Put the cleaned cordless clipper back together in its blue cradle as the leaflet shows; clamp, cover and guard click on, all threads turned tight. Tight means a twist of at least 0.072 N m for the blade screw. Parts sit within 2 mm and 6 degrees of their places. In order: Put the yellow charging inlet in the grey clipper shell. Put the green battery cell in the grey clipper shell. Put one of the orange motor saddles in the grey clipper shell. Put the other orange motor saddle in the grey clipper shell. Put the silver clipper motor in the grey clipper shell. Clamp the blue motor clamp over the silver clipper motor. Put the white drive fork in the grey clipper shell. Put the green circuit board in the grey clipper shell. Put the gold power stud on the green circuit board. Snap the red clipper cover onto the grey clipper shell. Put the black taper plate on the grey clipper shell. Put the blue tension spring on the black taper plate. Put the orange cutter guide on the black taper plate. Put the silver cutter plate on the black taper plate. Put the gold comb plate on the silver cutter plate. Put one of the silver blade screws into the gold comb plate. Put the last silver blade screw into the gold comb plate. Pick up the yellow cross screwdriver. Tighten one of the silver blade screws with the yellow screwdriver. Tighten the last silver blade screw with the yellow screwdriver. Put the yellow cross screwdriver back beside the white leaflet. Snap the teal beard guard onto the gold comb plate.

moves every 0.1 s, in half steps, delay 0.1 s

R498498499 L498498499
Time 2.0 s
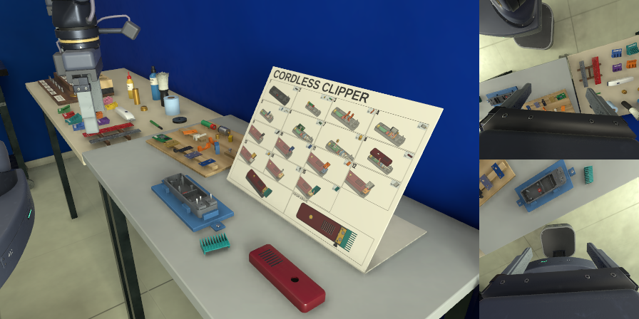C527 R431563412500600500523500403110e386489350 L388544500500600500477500597110e320488460

B503498503
B510492510
B520483521
B530475531
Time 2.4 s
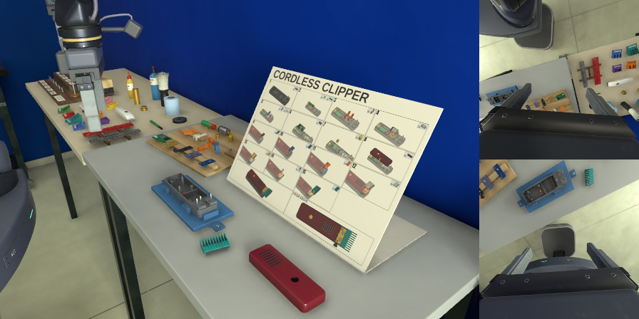C527 R433562413500600500525500403110e389489349 L388544500500600500475500597110e322488460

R506502494 B538469540
L504500497 B545465546
B550461551
B552459554
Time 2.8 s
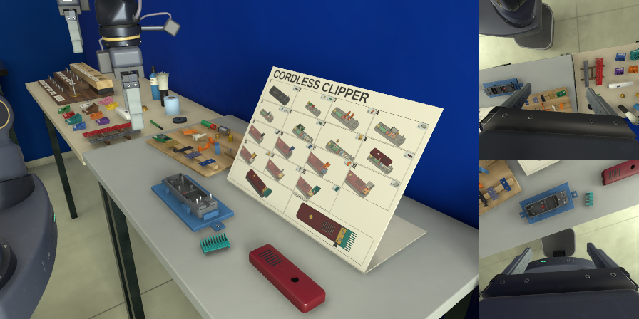C527 R450563415500600500537500407110e412489347 L396544496500600500464500593110e333488450

B551460553
B548462549
B544465545
B538470539
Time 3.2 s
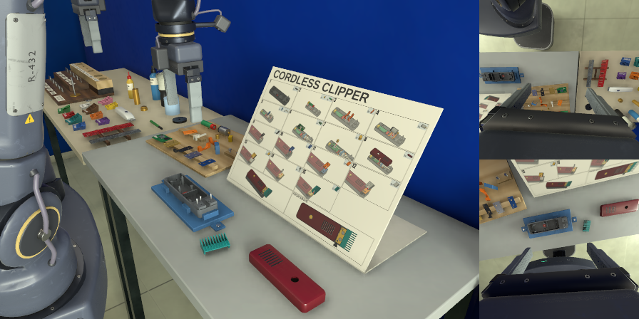C527 R472563422500600500550500413110e444489349 L406544494500600500450500587110e351488438

B530476531
B519484521
B509492510
hold
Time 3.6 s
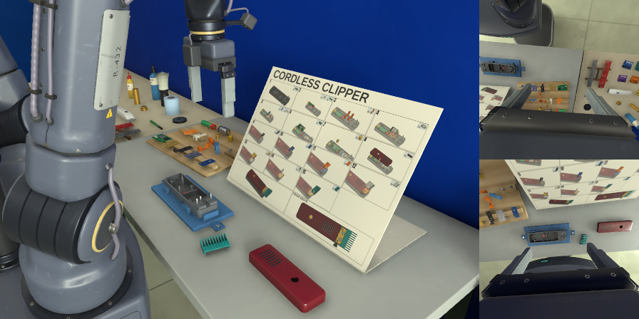C527 R483563427500600500557500418110e464489352 L412544493500600500443500582110e362488431

hold
hold
hold
hold
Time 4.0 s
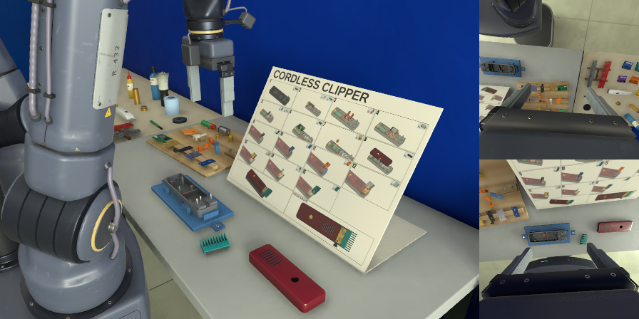C527 R483563427500600500557500418110e464489352 L411544493500600500443500582110e363488431

hold
L527522506500492500460
L557546516500484500460
L577564522500478500460
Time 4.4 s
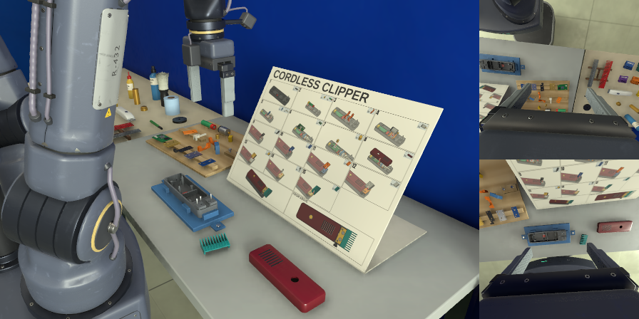C527 R483563426500600500557500418110e464489352 L415547494500600500440500580110e363488433

L581566523500476500500
L584568522501476498460
L582564521501476498460
L582564521501476498460
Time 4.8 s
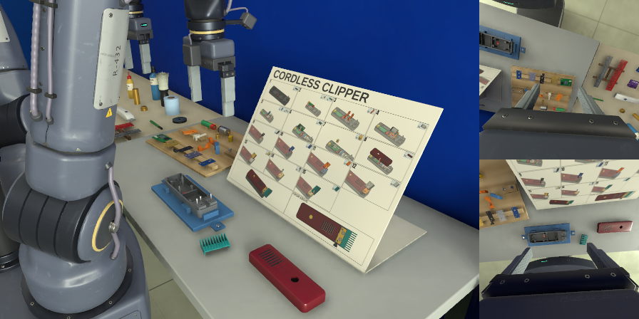C527 R483563427500600500557500418110e464489352 L432561499499600499427500569069e367490454

L584566522501476498462
L584566522501478498500
L581564523501478498500
L583566524501476498500
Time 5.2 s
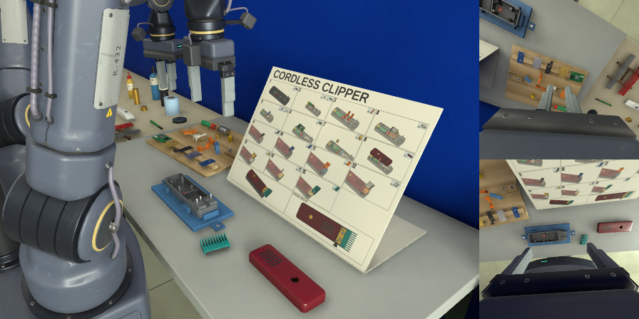C527 R483563427500600500557500418110e464489352 L450575504499600499417500556023e376498476

L583566524503476499500
L584566522503476499500
L584566522501476498500e580558549
L583566524501476498500e581562543
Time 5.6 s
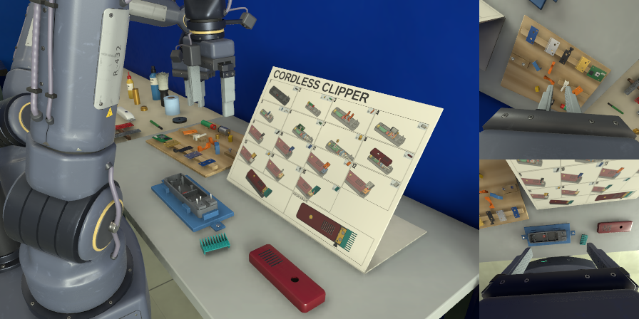C527 R483563427500600500557500418110e464489352 L467590509500600499408500540023e392509489

L582566525503476499500e584562531
L577566522503478499500
L567566519501480498500
L543558513501488498500
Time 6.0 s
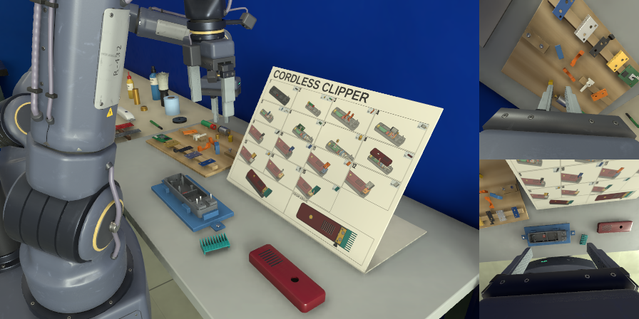C527 R483563427500600500557500418110e464489352 L484604514500600499403500525023e409522496

L519546506
L503524502
hold
hold
